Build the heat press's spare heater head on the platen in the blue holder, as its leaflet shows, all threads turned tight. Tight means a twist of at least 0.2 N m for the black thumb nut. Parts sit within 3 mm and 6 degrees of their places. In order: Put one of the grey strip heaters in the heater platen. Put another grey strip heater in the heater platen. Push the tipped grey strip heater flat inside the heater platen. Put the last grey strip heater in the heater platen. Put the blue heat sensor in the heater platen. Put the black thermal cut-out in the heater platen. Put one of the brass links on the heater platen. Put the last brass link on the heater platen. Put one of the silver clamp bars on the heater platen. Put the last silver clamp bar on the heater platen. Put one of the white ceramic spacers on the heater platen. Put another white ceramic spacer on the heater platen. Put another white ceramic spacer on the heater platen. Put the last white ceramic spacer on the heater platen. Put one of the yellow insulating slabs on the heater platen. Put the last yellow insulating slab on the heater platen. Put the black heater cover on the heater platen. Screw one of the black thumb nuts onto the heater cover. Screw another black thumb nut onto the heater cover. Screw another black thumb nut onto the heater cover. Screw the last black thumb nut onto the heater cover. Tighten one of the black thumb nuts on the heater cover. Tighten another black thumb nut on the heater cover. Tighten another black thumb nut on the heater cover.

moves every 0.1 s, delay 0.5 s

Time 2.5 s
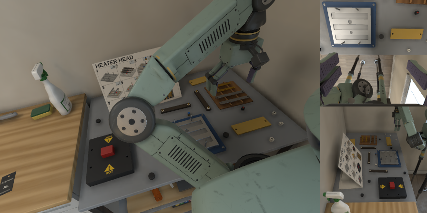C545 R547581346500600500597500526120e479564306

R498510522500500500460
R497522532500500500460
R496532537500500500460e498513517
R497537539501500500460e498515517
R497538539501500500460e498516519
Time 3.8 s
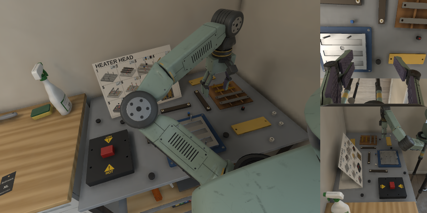C545 R544608377500600499597500526069e480577324

R497535535
R497533531
R498527523
R499520515
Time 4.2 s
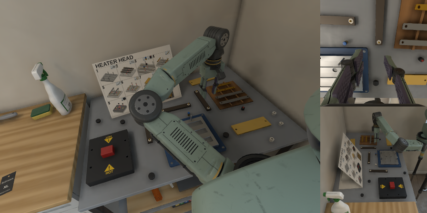C545 R543622392500600499597500526037e481583331

R499511507
R500504502
hold
hold
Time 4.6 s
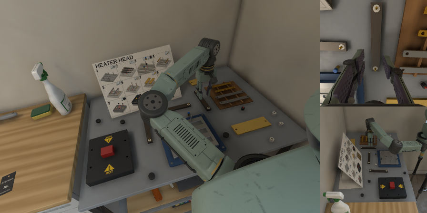C545 R542639408500600499597500526036e486593341

R500505500
R501510500
R501512500
R500510501
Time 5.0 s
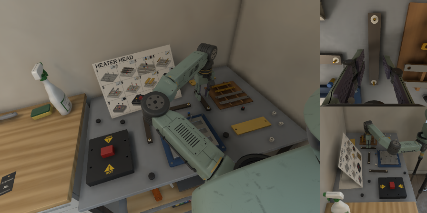C545 R542643411500600500597500526036e486594342

R499507500
hold
hold
R501500500500500500480
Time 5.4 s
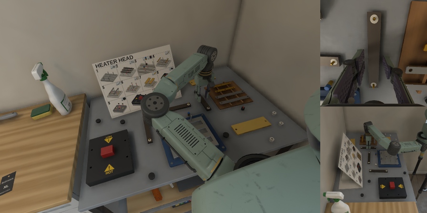C545 R542647411500600500597500526036e485596342

hold
hold
hold
hold
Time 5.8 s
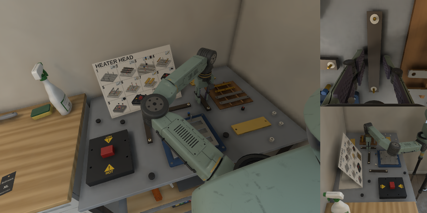C545 R542648411500600500597500526036e485597342

hold
R500500500500500500492
hold
hold
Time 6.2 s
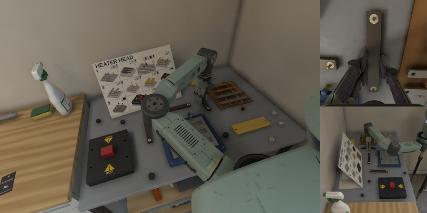C545 R542649411500600500597500526024e485597342

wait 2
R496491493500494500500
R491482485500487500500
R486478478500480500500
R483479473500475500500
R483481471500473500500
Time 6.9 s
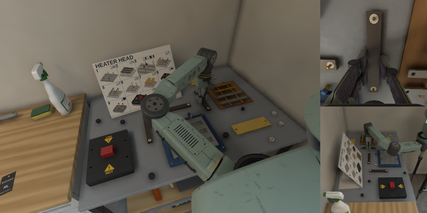C545 R542649411500600500597500526024e485597342

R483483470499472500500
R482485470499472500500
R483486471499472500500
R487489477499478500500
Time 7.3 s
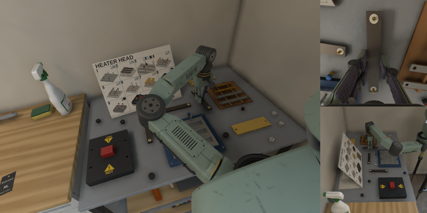C545 R538642404500600500589500546024e480591334

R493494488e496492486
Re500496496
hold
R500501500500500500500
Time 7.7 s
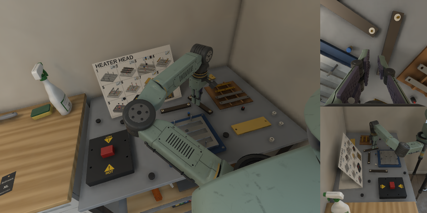C545 R531635393500600501567500575016e474587324

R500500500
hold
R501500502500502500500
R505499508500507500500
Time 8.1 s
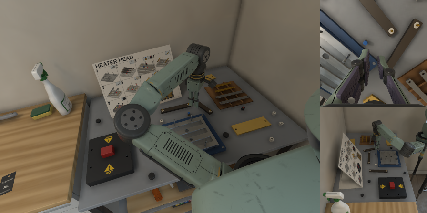C545 R528632387500600500551500586016e472583317

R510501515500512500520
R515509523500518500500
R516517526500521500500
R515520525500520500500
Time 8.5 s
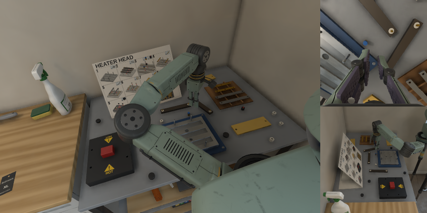C545 R528632387500600500551500586016e472583317

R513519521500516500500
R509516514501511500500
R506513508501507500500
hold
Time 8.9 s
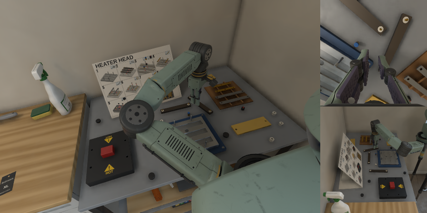C545 R532635394500600500568500574025e476587327

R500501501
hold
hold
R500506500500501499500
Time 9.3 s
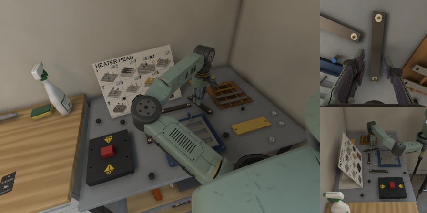C545 R537642402500600500581500559036e479591333

R500511500
R499512500
R500510500
R500507500
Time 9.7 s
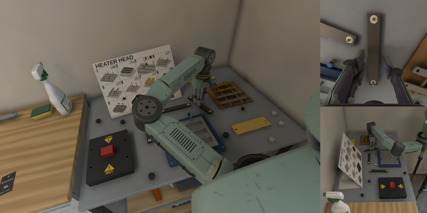C545 R538643402500600500582500557036e480592334

hold
hold
R500500500500500500480
hold
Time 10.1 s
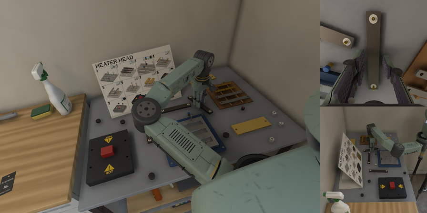C545 R538648402501600500583499556036e479594334

hold
hold
hold
hold
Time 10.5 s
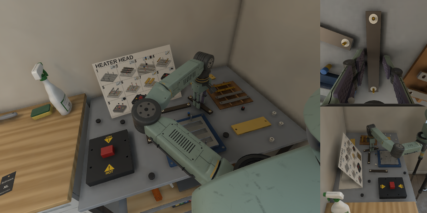C545 R538649403500600500583500556036e479595334

hold
hold
hold
hold
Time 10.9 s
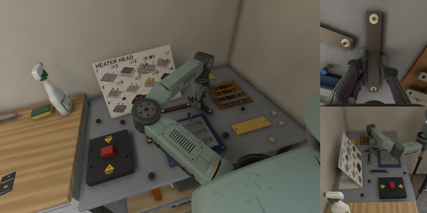C545 R538649403500600500583500556024e479595334

R503489492500494500500
R504479484500488500500
R499475475500481501500
R492477469499474500500
R484478467499471500500
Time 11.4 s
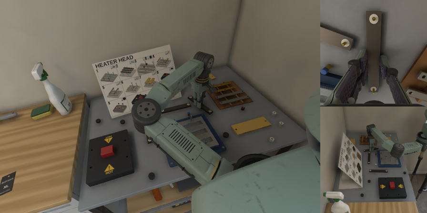C545 R538649403500600500583500556024e479595334

R479477466500470500500
R476478467500470500500e485489461
R473478467499470499500e484498462
R472479467499470499500e487496460
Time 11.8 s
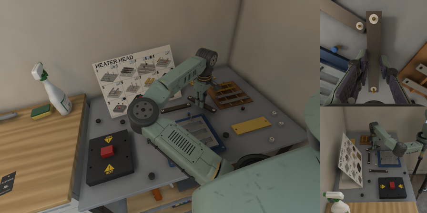C545 R538641395500600500569500572024e477590330

R473481468499470500500
R474490469499471500500
R476502471499474500500
R482517479500481500500
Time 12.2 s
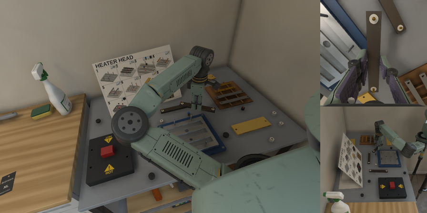C545 R527630379500600501526499597024e469583310

R490528489500489500500
R496532496
R499528499
R500515499500500500500
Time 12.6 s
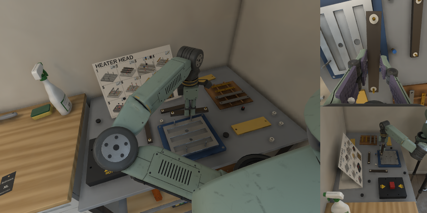C545 R516627366500600500485500599024e465580292

hold
R500499500
hold
R500500500
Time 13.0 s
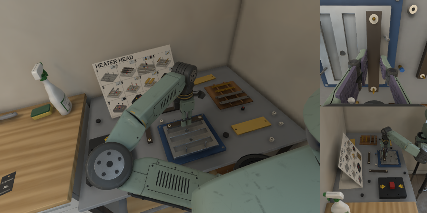C545 R513638363500600500475500597024e463584288

R500501500
R500503500
R500504501
R500504501
R500504500
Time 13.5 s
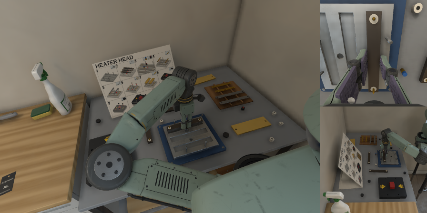C545 R513640363500600500475500597024e462585288

R500504500
R500504500
R500504500
R500503500
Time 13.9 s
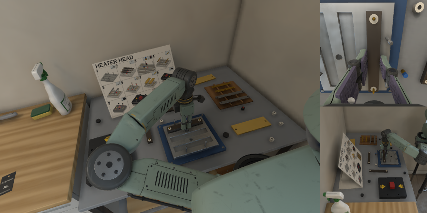C545 R513642363500600500475500597024e462586288

R500502500500500501510
R500501500500500500509
R500501500500500500500
hold
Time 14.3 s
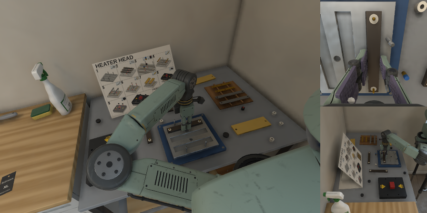C545 R513644363500600500475500597024e462587288

hold
hold
R498493506
R496486516500500500503
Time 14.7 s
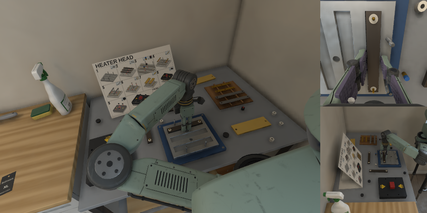C545 R513644363500600500475500597032e462587288

R493487530500501500500
R489494544
R486503552501501500500
R487507551501501500500
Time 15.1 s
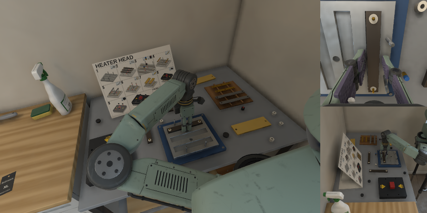C545 R512643364500600500475500597033e462586289

R489505544502501501500
R490505540502501501500
R491508531501501501500
R494509521
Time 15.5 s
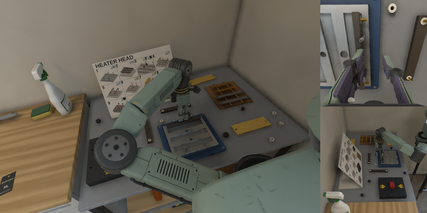C545 R509639377500600499476501597036e464585297

R497505510
hold
hold
hold
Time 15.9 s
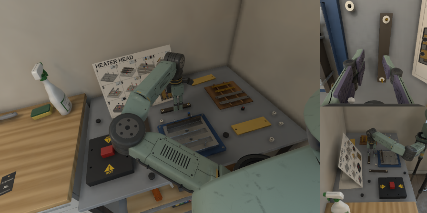C545 R505641395500600499477501597035e468588312

R500506500
R501512499
R500514499
R500511500
